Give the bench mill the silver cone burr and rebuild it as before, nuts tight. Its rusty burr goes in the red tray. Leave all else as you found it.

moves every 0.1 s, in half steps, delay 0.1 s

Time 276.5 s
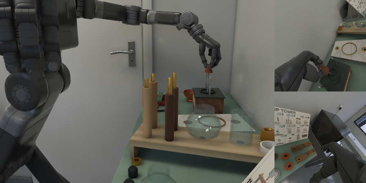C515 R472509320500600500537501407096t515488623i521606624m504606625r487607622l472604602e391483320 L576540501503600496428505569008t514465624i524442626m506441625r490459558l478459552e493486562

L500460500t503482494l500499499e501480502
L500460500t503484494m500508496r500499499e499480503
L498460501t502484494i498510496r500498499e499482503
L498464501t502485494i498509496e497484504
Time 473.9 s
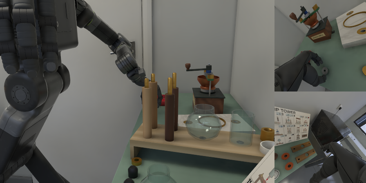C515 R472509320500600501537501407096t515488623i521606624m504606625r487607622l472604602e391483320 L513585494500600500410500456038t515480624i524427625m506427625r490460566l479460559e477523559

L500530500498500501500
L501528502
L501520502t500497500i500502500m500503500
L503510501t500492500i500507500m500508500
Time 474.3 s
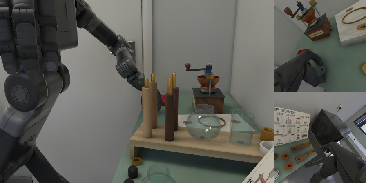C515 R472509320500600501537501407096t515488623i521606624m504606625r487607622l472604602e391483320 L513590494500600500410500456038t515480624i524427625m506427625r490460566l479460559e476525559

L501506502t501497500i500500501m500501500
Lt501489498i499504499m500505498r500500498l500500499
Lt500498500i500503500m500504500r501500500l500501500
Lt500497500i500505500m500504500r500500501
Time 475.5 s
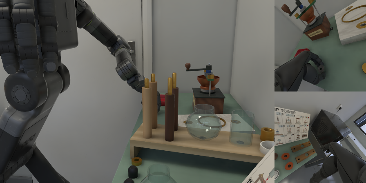C515 R472509320500600501537501407096t515488623i521606624m504606625r487607622l472604602e391483320 L513591494500600500410500456021t515471624i523435625m506435625r490460563l479460556e475525559

L503448501500492500500t502481494i499510497m500510496r500500497l500500498e514484502
L503422501500488500500t502480494r500500497l500500498e521478501
L503400501500482500500t502478493i499511497m500511496l500500498e525476497
L501388502500480500500t502475491i498512496m499512495r500499498l500499498e527480492
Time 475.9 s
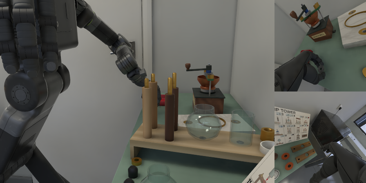C515 R472509320500600501537501407096t515488623i521606624m504606625r487607622l472604602e391483320 L513580494500600500413500451020t515471624i524435625m506436625r490460559l479460553e479522559

L501388502500480500500i498513496r500499498e530482488
L503406501501482502500t502477492i498512496l500499499e549454488
L502420499501486502500t502478492r499499499l500499499e570412489
L507422501500486500500t502479493m500511496e579378489
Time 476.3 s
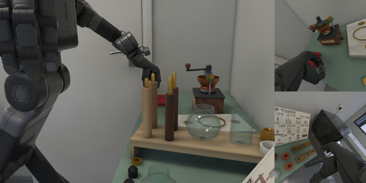C515 R472509320500600501537501407096t515488623i521606624m504606625r487607622l472604602e391483320 L513561493500600500420500440020t515470624i524435625m505436625r490459557l479459552e487513557

L516412506500480500500t502480493i498511497m501510496r499499499e572362488
L530400508501476502500t502481494r500498499e559358485
L554400507501472502500i499510497e544364486
L578414510499472503500t502482494m499509496e527384483
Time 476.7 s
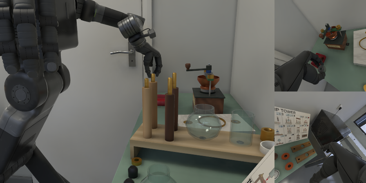C515 R472509320500600500537501407096t515488623i521606624m504606625r487607622l472604602e391483320 L517544494500600500428500431020t515471624i523435625m507436625r490458556l478458551e499488554

L599438513498472501500i499509497e517398485
Re500504500 L611456514500474500500t501483495e515410475
L618470515500476500500m500508497e516416464
L620474516500478500500t502482494e518440458
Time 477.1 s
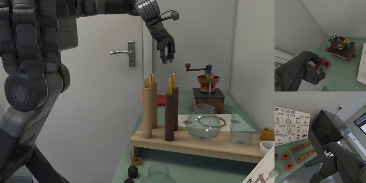C515 R472509320500600501537501407096t515488623i521606624m504606625r487607622l472604602e391484320 L535533496500600500442500419020t515471624i524435625m506436625r490457556l478458551e502470550

L622478515500478500500t502481494m500509496e519464456
L620480516500478500500
L619480517501478497500t502480494i498510497
L614484517501478497500
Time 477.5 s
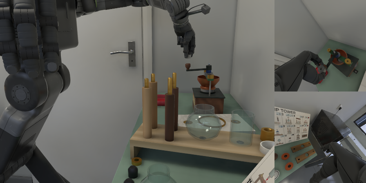C515 R472509320500600501537501407096t515488623i521606624m504606625r487607622l472604602e391484320 L558529499499600500454499411020t515471624i524436625m506436625r490457556l478458551e506466540

L597506514501478497500t502480493
L573528510500478500500
L541540507500484500500
L517534503499490498500
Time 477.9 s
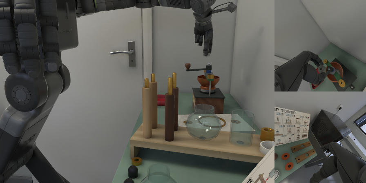C515 R472509319500600501537501407096t515488623i521606624m504606625r487607622l472604602e391484320 L575530501499600500468499405020t515471624i523435625m506436625r490457556l478458551e510470529

L502524504501496497500
L497512504t502479493i499511497m500510496
L497506504e501500497
L498502501e502496495
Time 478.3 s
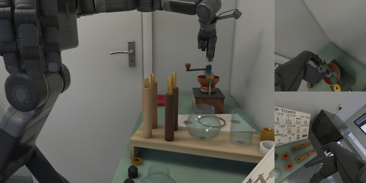C515 R472509320500600501537501407096t515488623i521606624m504606625r487607622l472604602e391484320 L577535501500600500471500404020t515471624i524435625m506436625r490457556l478458551e511472528

Lt501479493
Lt501480493
hold
hold
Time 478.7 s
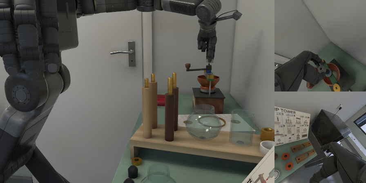C515 R472509319500600501537501407096t515488623i521606624m504606625r487607622l472604602e391484320 L577535501500600500471500404020t515471624i524436625m506436625r490457556l478458551e511472528

Lt502481494i498510497m500509496
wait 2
L495498504
hold
L497498504
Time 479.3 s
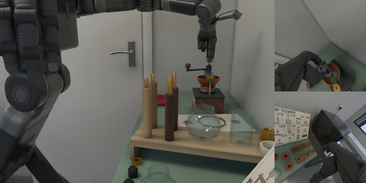C515 R472509319500600501537501407096t515488623i521606624m504606625r487607622l472604602e391484320 L576535501500600500471500404020t515471624i523435625m507436625r490457556l478458551e511472528

hold
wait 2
L496500502
L496502502
L496504502
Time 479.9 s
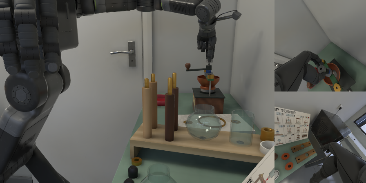C515 R472509319500600501537501407096t515488623i521606624m504606625r487607622l472604602e391484320 L576535501500600500471500404020t515471624i523435625m507436625r490457556l478458551e511472528

L499504503500498500500
L499504503500486500500
L499504503500472500500
L498506501500464500500
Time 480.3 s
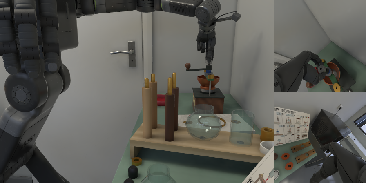C515 R472509320500600501537501407096t515488623i521606624m504606625r487607622l472604602e391484320 L576536501500600500476500403020t515471624i523435625m507436625r490457556l478458551e511473526

L499508503500460500500
L499508503500462500500
L499506503500464500500
L496504502500476500500
